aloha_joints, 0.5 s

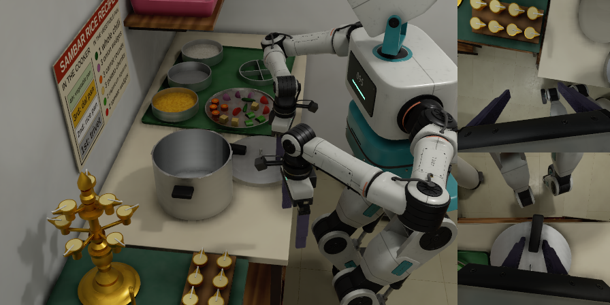R joints 66 40 -79 129 -108 98 -67, 319 -131 41, 1 0 -100, 45 89 0, 46. L joints 105 63 -98 119 -81 92 -125, 390 275 158, 0 0 -100, 0 -100 0, 128. Torso joints 301. Base. Camera 684 1256 1190, -11 -78 -62, -99 16 -3
[1.838, 1.107, -1.709, 2.073, -1.418, 1.601, -2.181, 1.00, 1.144, 0.701, -1.378, 2.259, -1.886, 1.708, -1.170, 0.36, 0.301, 0.000, 0.000, 0.000]

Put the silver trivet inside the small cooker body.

[1.838, 1.107, -1.709, 2.073, -1.418, 1.601, -2.180, 1.00, 1.194, 0.886, -1.227, 2.378, -1.782, 1.731, -0.934, 0.20, 0.301, 0.000, 0.000, 0.000]
